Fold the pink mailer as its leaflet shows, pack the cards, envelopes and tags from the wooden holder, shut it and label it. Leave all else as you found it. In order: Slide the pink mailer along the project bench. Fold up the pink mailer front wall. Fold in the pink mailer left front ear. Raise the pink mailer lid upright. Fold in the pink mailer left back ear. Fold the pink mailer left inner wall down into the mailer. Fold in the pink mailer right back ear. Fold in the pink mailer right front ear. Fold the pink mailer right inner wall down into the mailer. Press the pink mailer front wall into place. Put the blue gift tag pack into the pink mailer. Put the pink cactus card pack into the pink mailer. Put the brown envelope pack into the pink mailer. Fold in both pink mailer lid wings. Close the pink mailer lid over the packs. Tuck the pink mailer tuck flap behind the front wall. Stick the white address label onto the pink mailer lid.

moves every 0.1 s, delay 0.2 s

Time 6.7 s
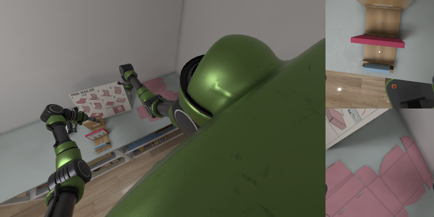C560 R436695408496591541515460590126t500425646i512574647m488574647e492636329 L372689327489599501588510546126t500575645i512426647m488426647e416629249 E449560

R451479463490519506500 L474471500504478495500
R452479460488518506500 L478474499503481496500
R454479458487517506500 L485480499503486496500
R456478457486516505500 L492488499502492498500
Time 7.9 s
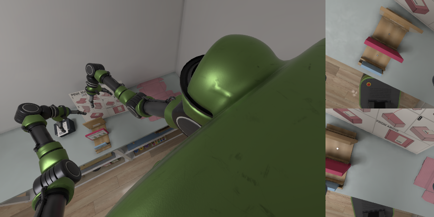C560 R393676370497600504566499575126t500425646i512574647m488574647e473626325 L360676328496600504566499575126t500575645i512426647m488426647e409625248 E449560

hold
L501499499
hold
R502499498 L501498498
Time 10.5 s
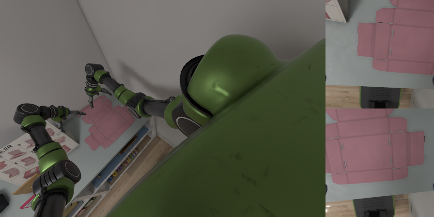C560 R392676369496600503566500575126t500425646i512574647m488574647e472626324 L359675327496600504566500575126t500575645i512426647m488426647e408625247 E449560

hold
R503499500
hold
hold
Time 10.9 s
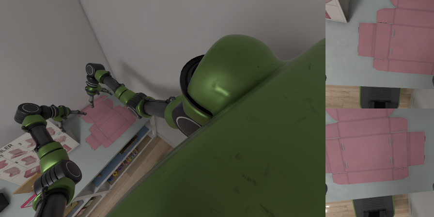C560 R393675370496600504566500575126t500425646i512574647m488574647e473627325 L360675328496600504566499575126t500575645i512426647m488426647e409625248 E449560

hold
hold
hold
R502500499 L502499499
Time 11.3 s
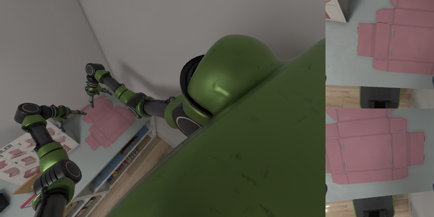C560 R393676370496600503566500575126t500425646i512574647m488574647e473627325 L360675328496600504566500575126t500575645i512426647m488426647e408625247 E449560

R502503499e498500502 L502502499e498500502
R501507499e498505502 L501507499e498505502
R501513499e498511502 L501514499e498511502
R500519499e498517502 L500519499e498517502
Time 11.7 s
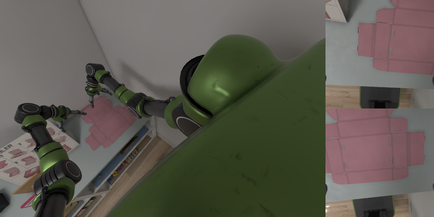C560 R393676370496600504566500575126t500425646i512574647m488574647e473627325 L360675328496600504566499575126t500575645i512426647m488426647e408625248 E449560

R500524499e498521502 L500524499e498521502
R501529499e498524502 L501529499e498524502
R501531499e498524501 L501532499e498524502
R502529499e498524501 L501530498e498524502
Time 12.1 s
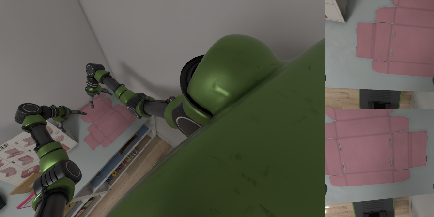C560 R393676370496600504566500575126t500425646i512574647m488574647e473627325 L360676328496600504566499575126t500575645i512426647m488426647e408625248 E449560

R501527499e498523502 L501527498e498523502
R501525498e498523502 L501525498e498523502
R501524498e498523502 L501523499e498523502
R501524498e498523502 L501524499e498523502
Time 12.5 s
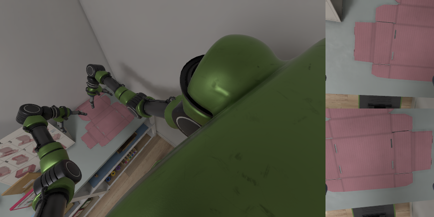C560 R393677370496600504566500575126t500425646i512574647m488574647e473627325 L360677328496600504566499575126t500575645i512426647m488426647e408625248 E449560

R501525499e498523502 L501525499e498523502
R501525499e498523502 L501525499e498523502
R501526499e498523502 L501526499e498523502
R501524499e498523502 L501524499e498523502
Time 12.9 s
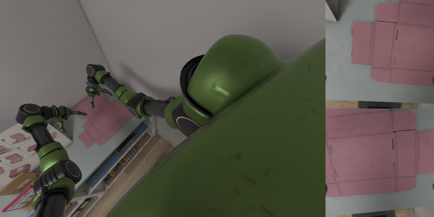C560 R393677370496600504566500575126t500425646i512574647m488574647e473627325 L360677328496600504566499575126t500575645i512426647m488426647e408625248 E449560

R501525499e498523502 L501525499e498523502
R501525499e498523502 L501525499e498523502
R501524499e498523502 L501525499e498523502
R501524499e498523502 L501524499e498523502
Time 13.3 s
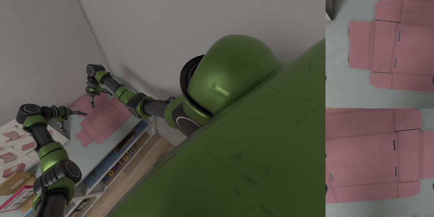C560 R393677370496600504566500575126t500425646i512574647m488574647e473628325 L360677328496600504566499575126t500575645i512426647m488426647e408626248 E449560

R501524499e498523502 L501524499e498523502
R501526499e498523501 L501525499e498523502
R501526499e498523501 L501526499e498523502
R501525499e498523501 L501525499e498523502
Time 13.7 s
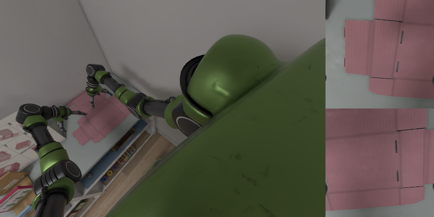C560 R393677370496600504566500575126t500425646i512574647m488574647e473627325 L360677328496600504566499575126t500575645i512426647m488426647e408625248 E449560

R501524499e498523501 L501524499e498523502
R501523499e498523501 L501523498e498523501
R501523498e498523501 L501523498e498523501
R501520498e498522502 L501520498e498522502
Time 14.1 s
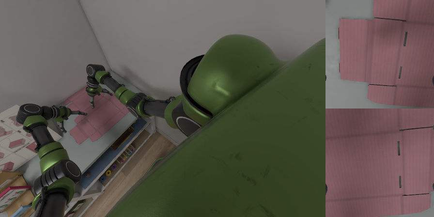C560 R393677370496600504566500575126t500425646i512574647m488574647e473627325 L360677328496600504566499575126t500575645i512426647m488426647e408625248 E449560

R501516499e498519502 L501516499e498519502
R500509499e497512502 L500509499e498512502
hold
hold
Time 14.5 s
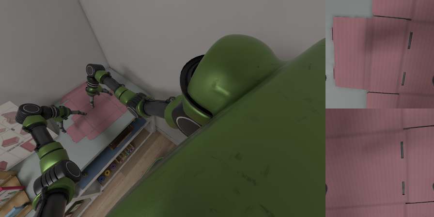C560 R393676370496600503566500575126t500425646i512574647m488574647e473627325 L360676328496600504566499575126t500575645i512426647m488426647e408625248 E449560

L501500499
hold
hold
hold
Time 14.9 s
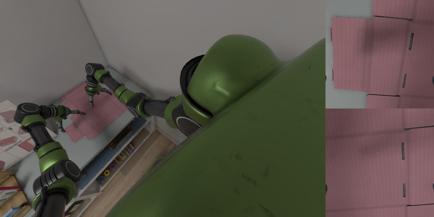C560 R393675370496600504566500575126t500425646i512574647m488574647e473626325 L360675328496600504566499575126t500575645i512426647m488426647e408625248 E449560

E505500
E524498
E554495
E589492
E618489
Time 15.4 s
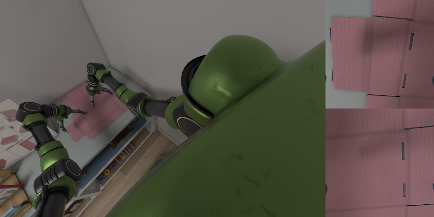C560 R396675372496600504568500574126t500425646i512574647m488574647e475626326 L362675331497600504568499574126t500575645i512426647m488426647e409625250 E450560

E637488
E642487
E633488
E611490
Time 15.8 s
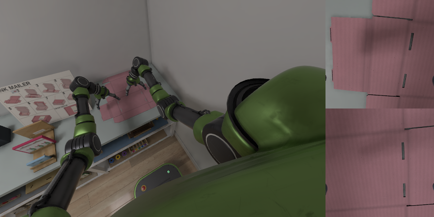C558 R451676399498600505589500546126t500425646i512574647m488574647e509627328 L405676372498600505589499546126t500575645i512426647m488426647e421626279 E470558

E577493
hold
hold
hold
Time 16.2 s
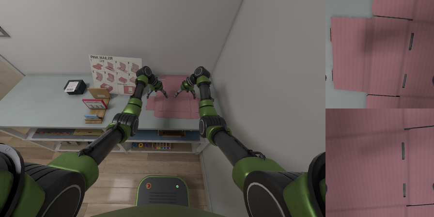C555 R544677399501600505600500494126t500425646i512574647m488574647e558628308 L491677399501600505600499493126t500575645i512426647m488426647e457627312 E501555

hold
hold
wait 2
R502514499 L502513499
R504528500 L503527499
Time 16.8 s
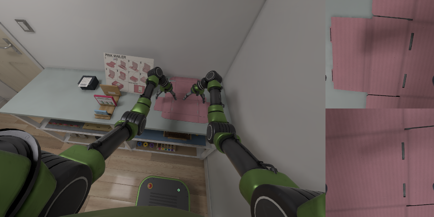C555 R561677393501600505599500484126t500425646i512574647m488574647e565628302 L508677399501600505599499483126t500575645i512426647m488426647e465627316 E507554

R505537500 L504537499
R504535500 L504535499
R503527500 L503528499
R501520498 L501521497
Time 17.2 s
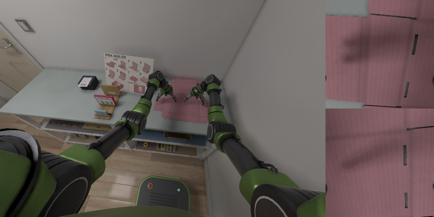C555 R562686394501600505599500484126t500425646i512574647m488574647e566628302 L509686399501600505599499483126t500575645i512426647m488426647e466626316 E507554

R498512495 L497513495
R494507491 L494507490500499500500
R488503483 L488503483
R483503476500499501500 L483503475500499500500
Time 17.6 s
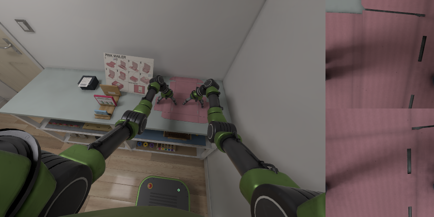C555 R563693393501600505599500484126t500425646i512574647m488574646e566627302 L509693399501600505599500483126t500575645i512426647m488426646e466626316 E507554

R480503471 L479503470
R478503468 L478503468500499500500
R478503467m500498501 L477502467
R478503467 L477502467
